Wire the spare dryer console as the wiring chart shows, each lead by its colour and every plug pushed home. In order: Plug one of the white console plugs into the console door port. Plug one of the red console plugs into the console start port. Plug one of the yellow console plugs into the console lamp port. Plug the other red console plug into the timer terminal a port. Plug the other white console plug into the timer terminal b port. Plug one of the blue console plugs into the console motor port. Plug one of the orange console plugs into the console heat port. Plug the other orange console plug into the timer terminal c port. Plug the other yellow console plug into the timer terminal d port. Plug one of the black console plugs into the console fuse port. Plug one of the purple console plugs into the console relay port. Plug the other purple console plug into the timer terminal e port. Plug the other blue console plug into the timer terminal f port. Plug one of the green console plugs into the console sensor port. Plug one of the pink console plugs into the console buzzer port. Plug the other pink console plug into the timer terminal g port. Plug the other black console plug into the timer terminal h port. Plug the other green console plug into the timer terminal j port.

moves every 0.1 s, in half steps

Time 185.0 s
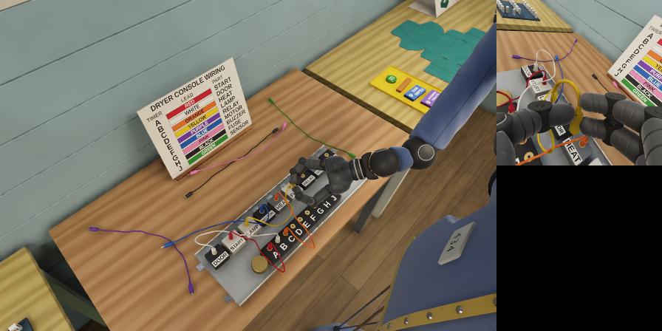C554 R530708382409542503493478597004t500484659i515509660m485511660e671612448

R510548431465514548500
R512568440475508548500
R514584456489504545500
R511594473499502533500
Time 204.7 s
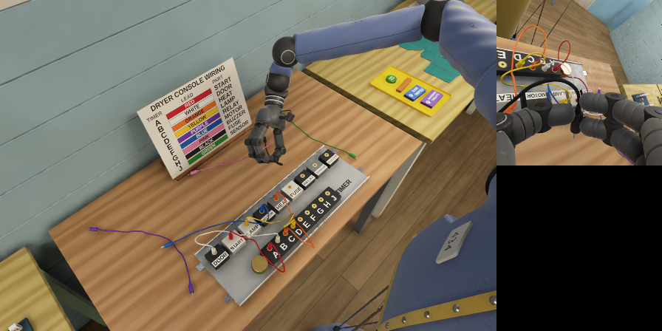C554 R511704404482549415424438480004t500484659i515509660m485512660e628619460

R611490516448528447500
R608502517450524447500
R589536516453518450500
R567572517456514454500e469544496
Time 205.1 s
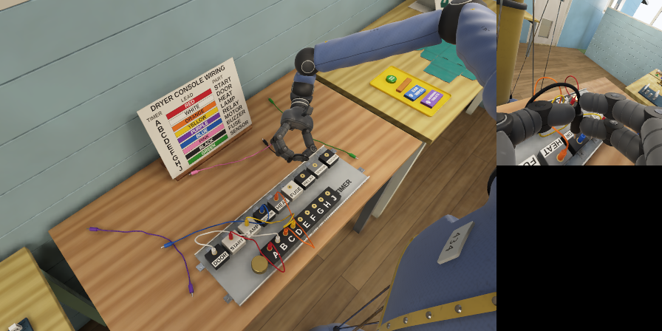C554 R531707408481525405406469511004t500484659i515509660m485512660e641620458

R531602512461510457500e420570498
R504618507468506462500e381582496
R492614500476502474500e367562497
R493596497487500486500e382528500
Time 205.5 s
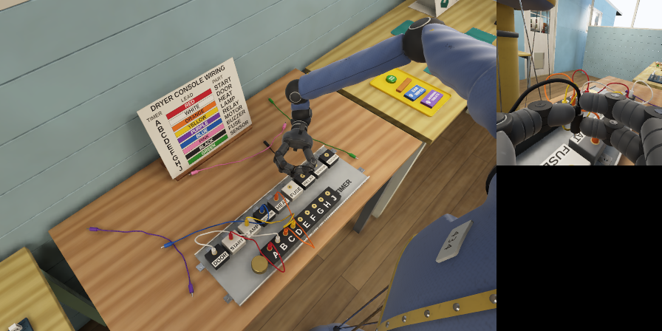C554 R533730410480508402402495519004t500484659i515509660m485512660e622634457

R499570496497500495500e416514499
R503548495502500498500
R503524495
R501508496
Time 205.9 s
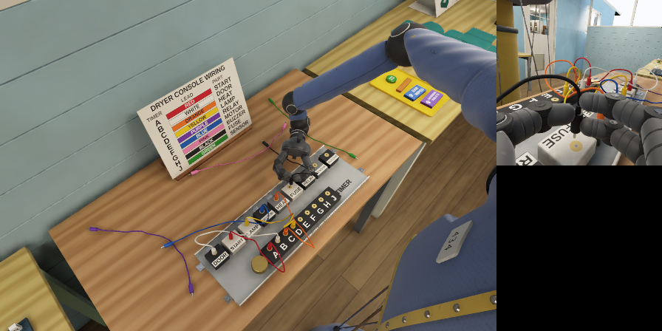C554 R533739410480507402402497519004t500484659i515509660m485512660e611637456

hold
hold
hold
hold
R501496494
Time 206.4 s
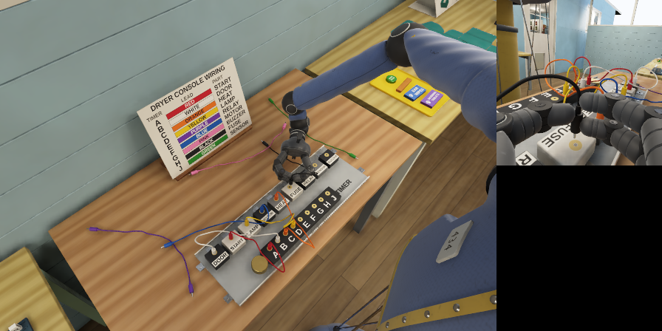C554 R533739410481508402402497519004t500484659i515509660m485512660e611637456

R502496491
hold
R501496494
hold
hold
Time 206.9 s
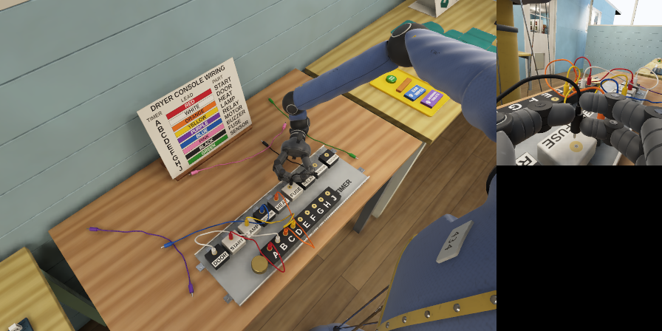C554 R533739410481508402402497519004t500484659i515509660m485512660e612637456

R500498498
R498500500501500504500
R498500502503500505500
R500500500
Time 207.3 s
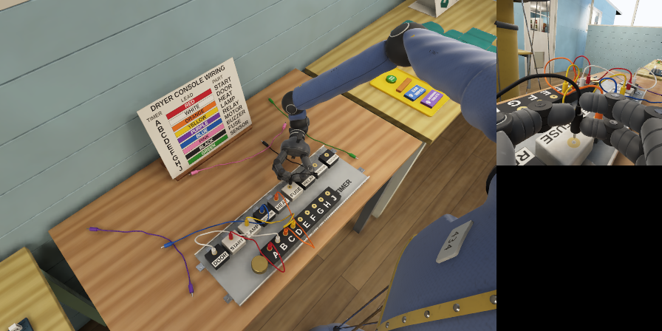C554 R533740411480508402402494519004t500484659i515509660m485512660e611637456

R502500498500500502500
R501502494
R499502494
R500504492
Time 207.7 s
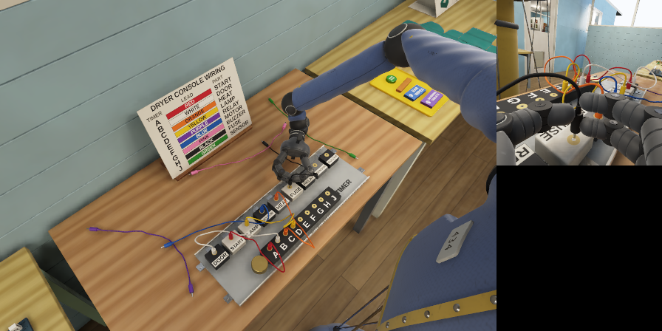C554 R532741411480508402402493519004t500484659i515509660m485512660e610637456

R500504492
R501504494
R501504496
R501504496
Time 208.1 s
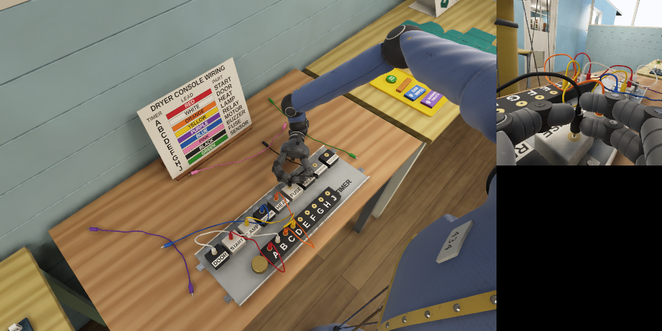C554 R532743411480508402402494519004t500484659i515509660m485512660e609638456

R501504496
hold
hold
hold
R501504496
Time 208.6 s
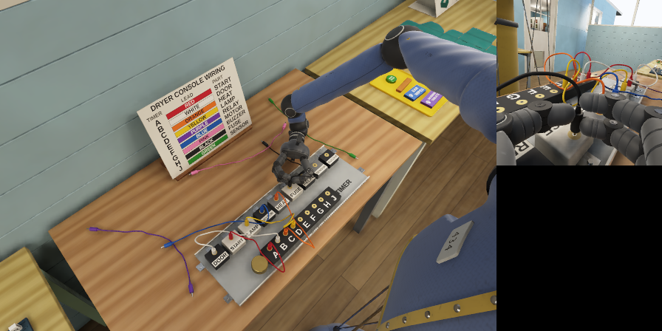C554 R532743411480508402402494519004t500484659i515509660m485512660e608638455

R501508496
R501508494
R501508494
R501510494t500504498i500497498m500496498
